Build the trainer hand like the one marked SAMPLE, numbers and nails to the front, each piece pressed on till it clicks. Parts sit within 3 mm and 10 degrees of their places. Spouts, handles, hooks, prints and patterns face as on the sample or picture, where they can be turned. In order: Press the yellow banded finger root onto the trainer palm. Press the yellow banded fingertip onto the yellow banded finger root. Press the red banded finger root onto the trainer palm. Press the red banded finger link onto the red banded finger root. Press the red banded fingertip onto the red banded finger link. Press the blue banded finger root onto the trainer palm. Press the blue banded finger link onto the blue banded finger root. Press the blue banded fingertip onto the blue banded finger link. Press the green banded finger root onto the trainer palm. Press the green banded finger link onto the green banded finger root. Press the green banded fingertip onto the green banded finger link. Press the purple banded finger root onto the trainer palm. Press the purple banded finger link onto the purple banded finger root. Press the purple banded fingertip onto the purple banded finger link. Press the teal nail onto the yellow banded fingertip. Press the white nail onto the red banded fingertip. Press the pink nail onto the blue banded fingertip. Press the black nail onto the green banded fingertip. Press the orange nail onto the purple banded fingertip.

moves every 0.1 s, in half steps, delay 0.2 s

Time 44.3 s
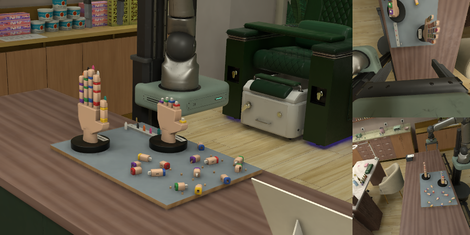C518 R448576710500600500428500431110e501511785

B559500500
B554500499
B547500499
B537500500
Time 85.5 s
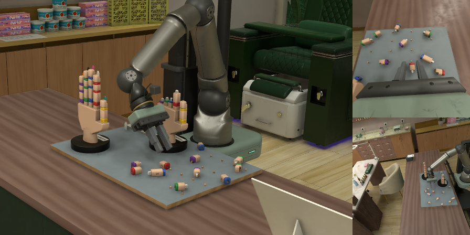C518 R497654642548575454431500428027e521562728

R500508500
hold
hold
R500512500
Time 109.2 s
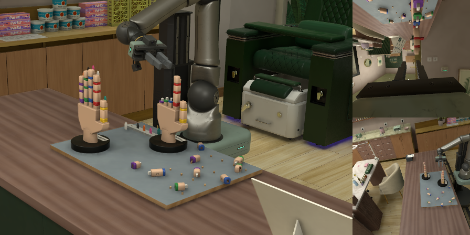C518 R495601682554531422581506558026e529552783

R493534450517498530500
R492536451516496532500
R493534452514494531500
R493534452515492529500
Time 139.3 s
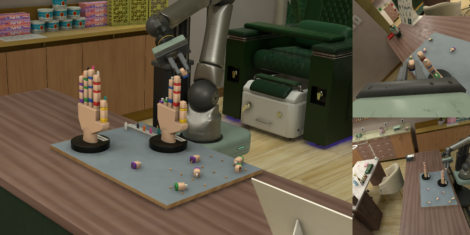C518 R509605687540547421411541480018e545556799

R482488494481476521500
R482488491480476520500
R482488491480476520500
R482492491480478520500
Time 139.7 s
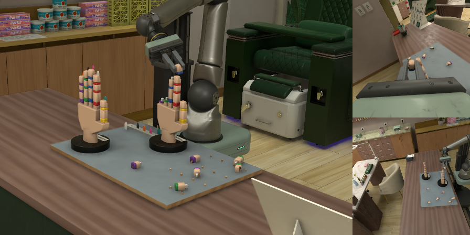C518 R506602685547543423412521458018e539554794

R483498492480480517500
R489506494487486510500
R497512498494494505500
R500510500498498503500
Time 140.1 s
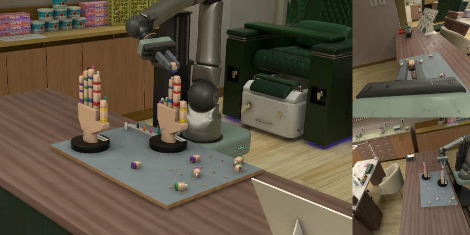C518 R502601683554539425418502442018e534553788

R500508500
hold
R500502500
hold
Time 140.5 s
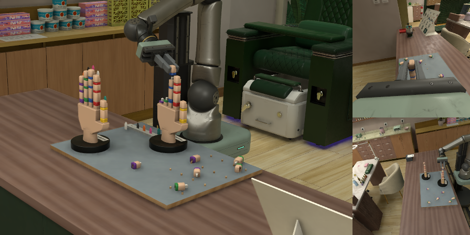C518 R502603683554538425419500441018e532553786

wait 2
R500504500
R500508500502500501500
R500512500
R501514498503500500500
R501516498504500501500
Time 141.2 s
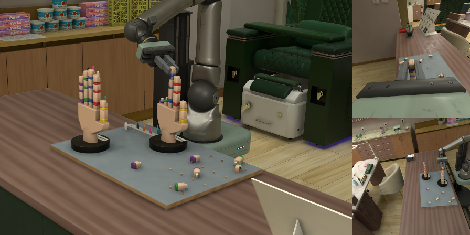C518 R501604683554539426419500441018e532553786

R501522498
R501524498505500504500
R501522498506500505500
R501522498
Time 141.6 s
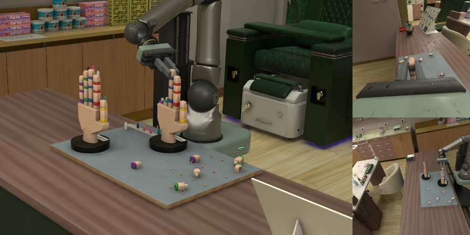C518 R502606683554540426419500441018e532552785

hold
hold
R501512498503500502500
R500504500502500501510
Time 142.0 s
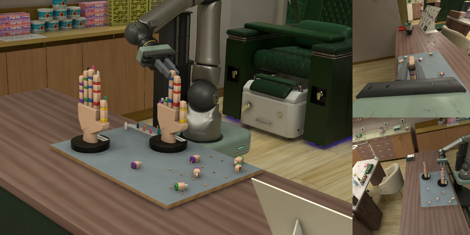C518 R502607683554540426419500441018e532552785

R500502500502500501509
hold
hold
R500500500500500500500
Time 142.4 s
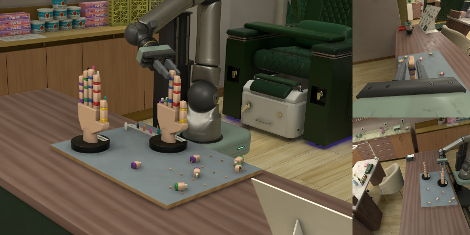C518 R502607683554541426419500441027e532553785

hold
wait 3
R500486500503500500500
R501472496506500499500
R505468484514502498500
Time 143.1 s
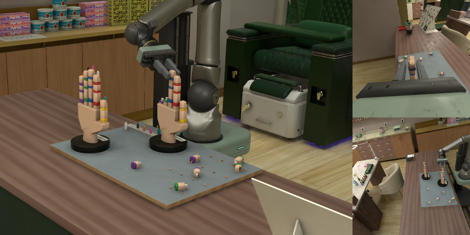C518 R502607683554541426419500441027e532552785

R510476470524506498500
R517488460531508499500
R522500454536508499500
R525508454536508499500
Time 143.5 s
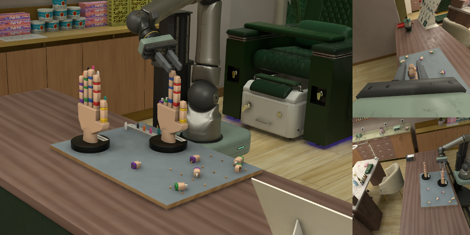C518 R503601678552550431417509444027e532552785

R528514456533510500500
R531518459534510501500
R532520461534510501500
R534524465533512503500
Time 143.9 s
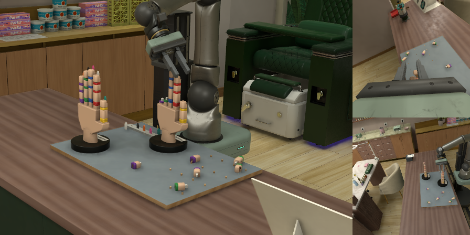C518 R509603668548567444414523454027e530552778

R537526468533512503500
R539528472533510503500
R538530473533512503500
R540530477533512503500
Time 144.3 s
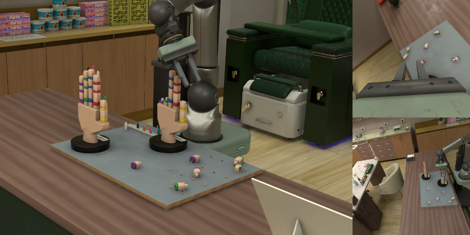C518 R517608660543581460410532469027e527552769

R540532480535510504500
R539534482535512504500
R539536485533512503500
R540536487533510503500e492516441
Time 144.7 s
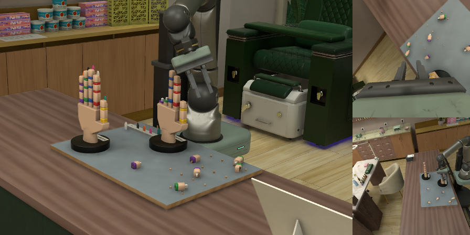C518 R526615656537590479407535486027e525554757

R541538489533510503500e493520440
R537540491533512503500
R540540493535512504500
R536540495534512505500
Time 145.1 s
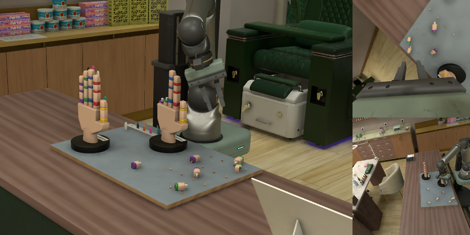C518 R535624653535594501406535503027e523558744

R535544497532510504500
R533546500533510503500
R530546500534512505500
R527546501534512505500
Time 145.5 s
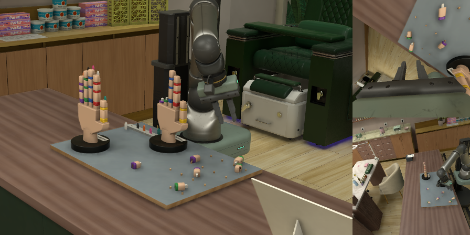C518 R543633652532592522406528520027e525564730

R526548502534512505500
R520552503532510507500
R516552505531510509500
R511550506531510509500
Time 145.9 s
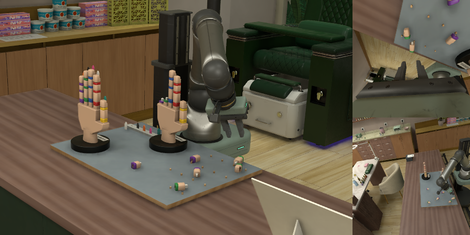C518 R549644652531585543408517535027e527573717

R506548505528510509500
R503540502518506506500
R503528502509502502500
R502516501
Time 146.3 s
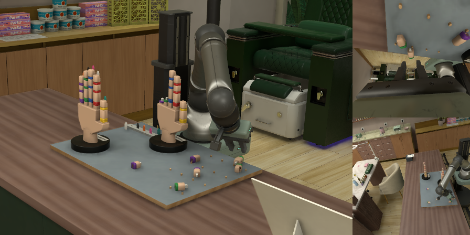C518 R551655653530576558410502543027e529583706

hold
hold
hold
R497512500
R497524500502500501500
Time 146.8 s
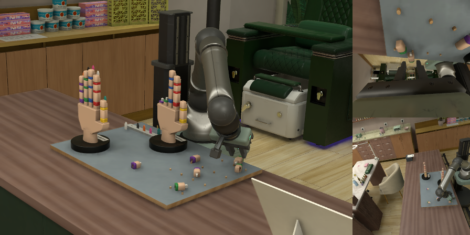C518 R551658653530574560410501544027e530585704

R500528500
R501526498
R500514500
R500504500
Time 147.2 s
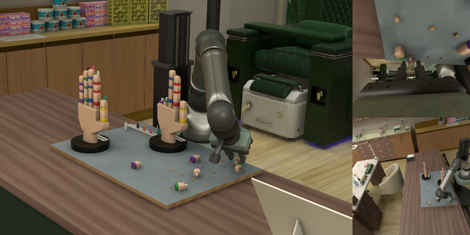C518 R551662653529574561410500544027e530587702

hold
R500500500500500500473
hold
hold
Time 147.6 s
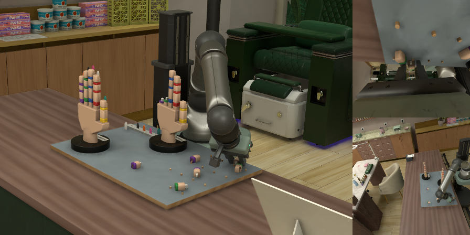C518 R551664653529574560410500544027e530587702

hold
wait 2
R500484500497500500500
R498468503493498500500
R498458513485494496500
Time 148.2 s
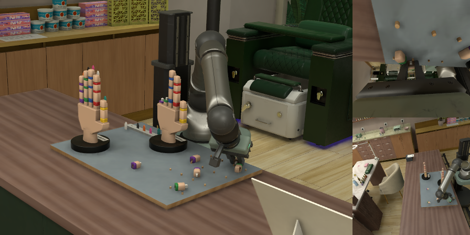C518 R551663653529574560410500544017e530587702

R495454524478488496500
R491452536472486497500
R487458540468484496500
R483462545467484497500
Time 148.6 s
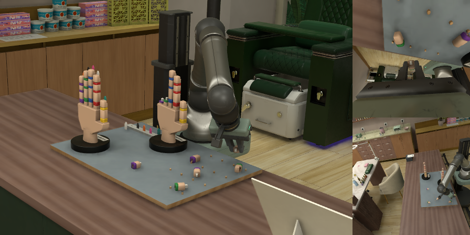C518 R550654657528581551408507538017e529578710

R481464548468484499500
R478464549468482499500
R475466546468482499500
R472466547468484499500
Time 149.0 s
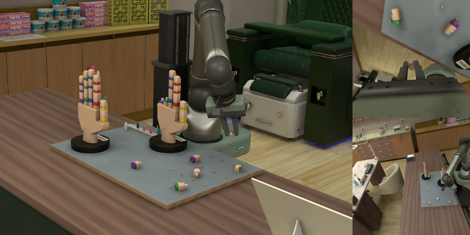C518 R546646667524591533404517523017e529563731

R471468545468484499500
R471468545468484499500
R469468544470484500500
R463468542468482499500
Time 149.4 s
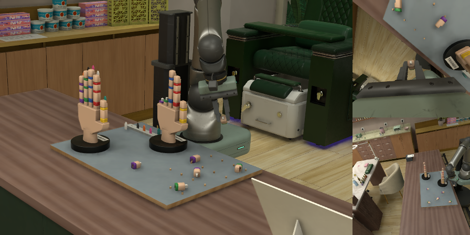C518 R540638678522597512403522505017e529555754

R461468541470482497500
R458468539470484497500
R457470537470484497500
R455470533468482496500e516508575
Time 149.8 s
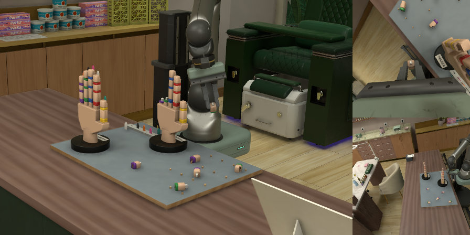C518 R532631687524597491403522486017e530552777

R451470528468482496500
R448470526470484497500
R446470522471484495500
R442472514470484497500
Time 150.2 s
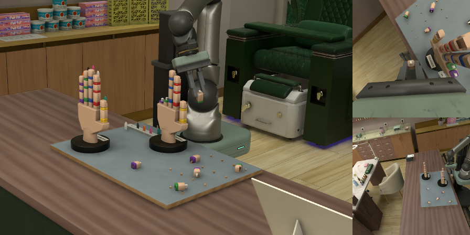C518 R521624694529591471407520469017e533554794

R440476507468482496500
R438478496467482497500
R439482481468484499500
R449490469470486500500
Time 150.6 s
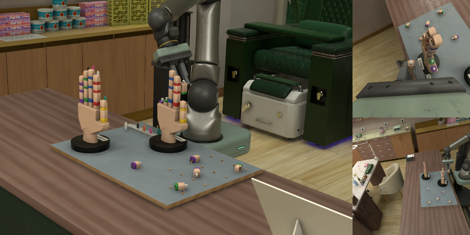C518 R508618697537581454413513453017e532555801

R460498460473488499500
R477504467480492500500
R490510483490496500500
R499510494
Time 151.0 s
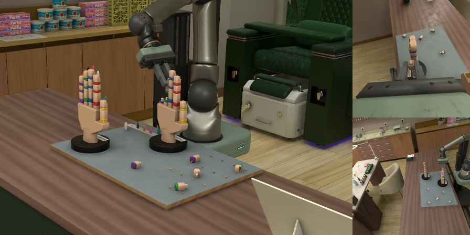C518 R498616690543569442418502442017e527554794

R500508497
R500504500499500502500
hold
R500500500500500500500
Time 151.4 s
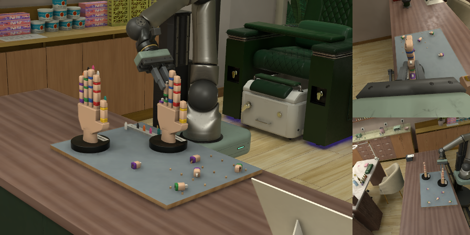C518 R497618689544567440419500441017e526553791

hold
hold
R500504500
R501508498
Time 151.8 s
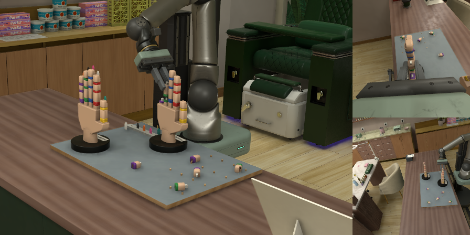C518 R497618689543567440419500441017e526553791

R503512500
R502516501
R501520498502500501500
R502524497
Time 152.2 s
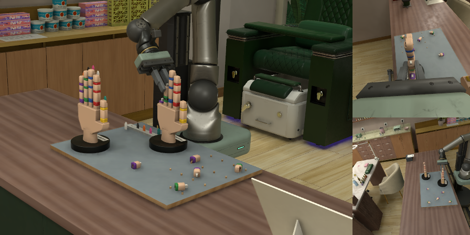C518 R497620688543567440419500441017e526553791

R502528497506500502500
R502532497508500503500
R502524497
hold
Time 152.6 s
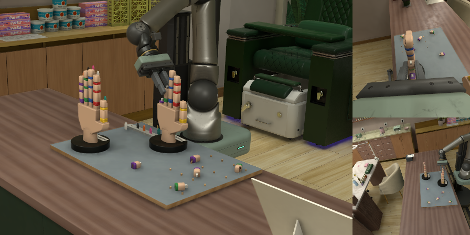C518 R498622688544567440419500441018e526553790

hold
R501514498503500502500
R500506500502500501510
R500504500500500500509
hold
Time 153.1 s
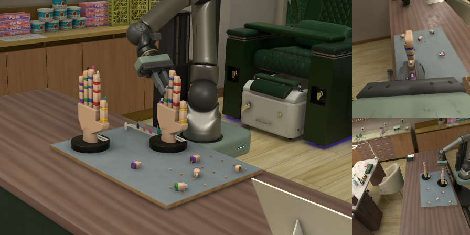C518 R498622688544567440419500441020e526553790

hold
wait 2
R489484514
R477468527500500503500
R464462518503496512500
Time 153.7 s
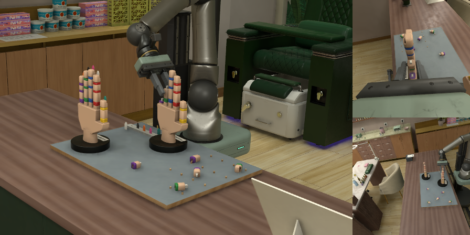C518 R498623688544567440419500441026e526553790

R455466496506492522500
R461476465508488526500
R471488443510486530500
R484500428510486533500
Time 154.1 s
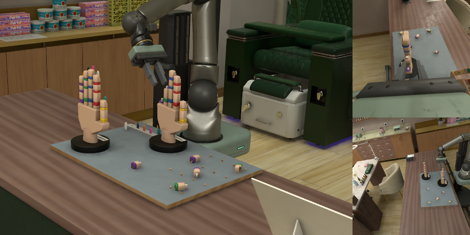C518 R490615691539572443421494439026e526553791

R494504428509486532500
R503506427509486532500
R508508426510486533500
R513512430511486531500
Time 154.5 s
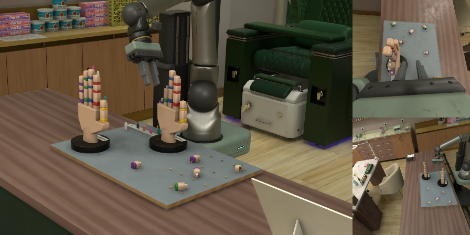C518 R486614677526584452432481429026e525552776

R516514429511486531500
R518516430511486531500
R519518432513486530500
R519518432513486530500
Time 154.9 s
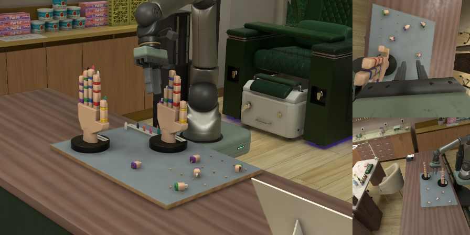C518 R488616661509592463446473420026e526553762

R521520433511484531500
R522522434511484531500
R524522435511486531500
R523524437511486531500
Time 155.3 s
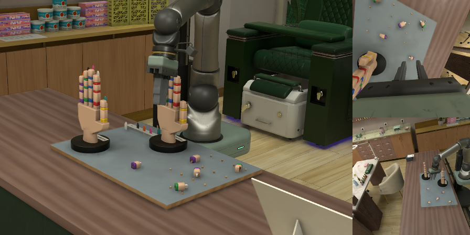C518 R493620646491596472463471412026e529556747

R523528437510484533500
R523530437509484532500
R523532440510486530500
R523536443511486531500
